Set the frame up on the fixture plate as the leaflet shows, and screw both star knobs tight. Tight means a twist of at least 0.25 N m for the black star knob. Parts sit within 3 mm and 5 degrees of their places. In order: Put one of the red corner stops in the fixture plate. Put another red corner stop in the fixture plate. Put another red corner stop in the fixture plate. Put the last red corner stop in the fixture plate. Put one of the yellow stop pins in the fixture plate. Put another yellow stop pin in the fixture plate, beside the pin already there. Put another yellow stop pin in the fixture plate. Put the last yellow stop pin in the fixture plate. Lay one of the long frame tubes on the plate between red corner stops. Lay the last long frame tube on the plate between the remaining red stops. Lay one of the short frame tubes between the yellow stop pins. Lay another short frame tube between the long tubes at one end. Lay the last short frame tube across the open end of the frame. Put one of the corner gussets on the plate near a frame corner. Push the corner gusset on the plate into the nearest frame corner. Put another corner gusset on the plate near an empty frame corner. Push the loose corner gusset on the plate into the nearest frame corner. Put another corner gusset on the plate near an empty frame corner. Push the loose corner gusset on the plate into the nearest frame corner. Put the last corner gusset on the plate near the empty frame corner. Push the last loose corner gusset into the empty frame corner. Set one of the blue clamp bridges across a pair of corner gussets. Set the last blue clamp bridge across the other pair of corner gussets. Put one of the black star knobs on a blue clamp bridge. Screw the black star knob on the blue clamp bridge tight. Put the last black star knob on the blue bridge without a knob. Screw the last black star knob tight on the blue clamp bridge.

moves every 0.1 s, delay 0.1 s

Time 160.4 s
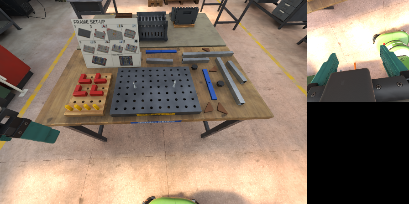C560 R433562261500600500600500496094e459529188 E503560

hold
B502503501
B507510502
B513520503
B520530505
B525538507
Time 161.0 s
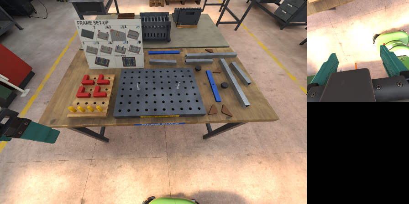C560 R433562261500600500600500496094e459529188 E503560

B529544508
B533549509
B535552510
B535553510
B534551510
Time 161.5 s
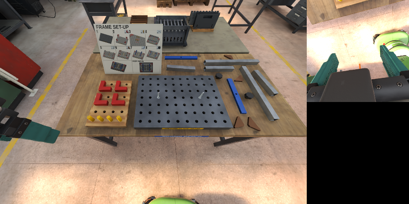C560 R433562261500600500600500496094e459529188 E503560

B532548509
B529543508
B524535506
B517526505
B511516503
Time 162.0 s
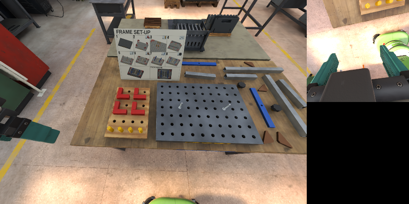C560 R433562261500600500600500496094e460529187 E503560

B505507501
hold
hold
R500500500
hold
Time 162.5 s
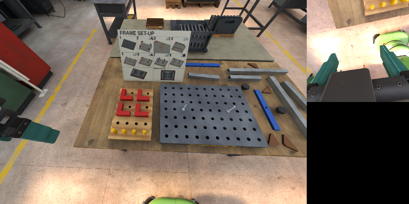C560 R433562261500600500600500496094e459529188 E503560

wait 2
E497499
E481493
E458486
E442480
E447482
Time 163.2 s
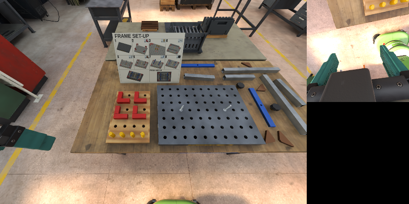C557 R430563250500600500599500510094e466530181 E495557

hold
hold
hold
hold
hold
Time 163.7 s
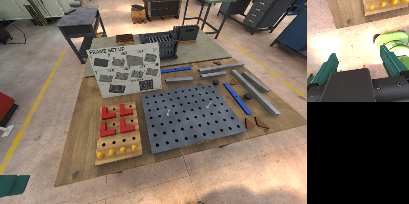C555 R428564241500600500598500522094e472531177 E488555

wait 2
R506505517503505501460e499494502
R512511536506511501460e497489506
R518516550510517501460e495501512
R520518555513521500500e494518517
R522518559515525499460e494527521
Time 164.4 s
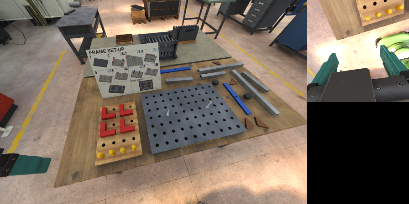C555 R433569257500599510600500504086e470532181 E488555

R523518560517528497460e495532524
R524517559518529495465e496534528
R524517558517529494500e497532533
R525517558516529493500e497529541
R525517557515528492500e498526547
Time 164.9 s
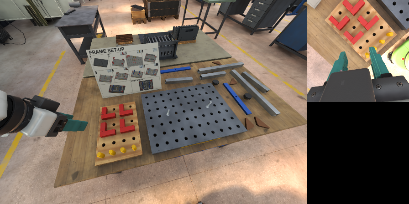C555 R445578288519592535589499454041e468548198 E488555

R524517555513525491500e500521551
R523516552510522491500
R520513544507517493500
R516511534505511495500
R508506519503505498500
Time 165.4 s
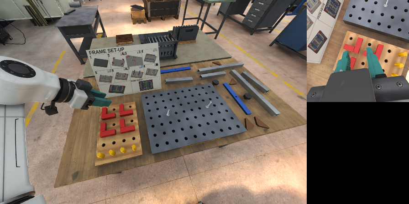C555 R457587316548579537562499421038e469555223 E488555

hold
R500499500
hold
R498502500499498501500
R488514503495489505500
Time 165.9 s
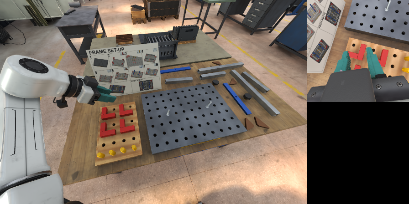C555 R457587318549579538561500421038e469556225 E488555

R478526506491479509500
R473531507487471511500e498494497
R472531505484466512500e497490502
R473530504482465511500e498487511
R475529503481465508500e499484524
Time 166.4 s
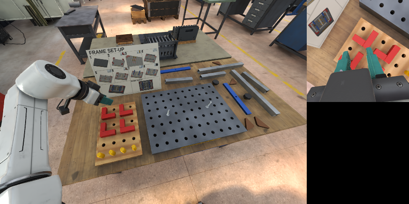C555 R444603321514594532593499463038e468552226 E488555

R475529503480464505500
R476529502480465503500
R478528503483470501500
R481525502486477500500
R489516501492486500500
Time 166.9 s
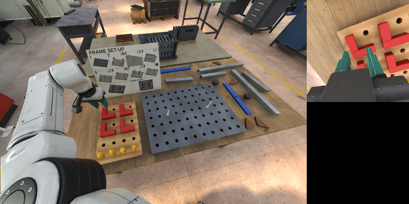C555 R433617322500600505599499515038e473548250 E488555

R497505501497495500500
R499500499
hold
R500502500
R501513500
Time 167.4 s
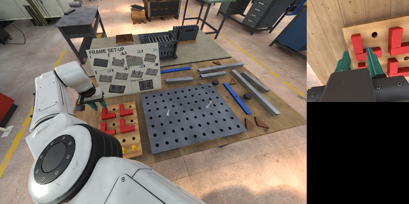C555 R431620322500600500597500523038e475548254 E488555

R501526500
R500532499
R500530499500500500475
R500519500
hold
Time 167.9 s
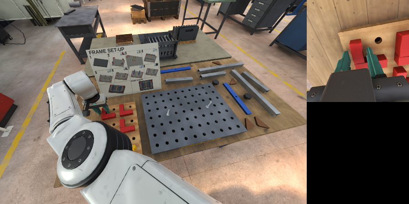C555 R431633322500600500597500523038e480554259 E488555

R500500500
hold
hold
hold
hold
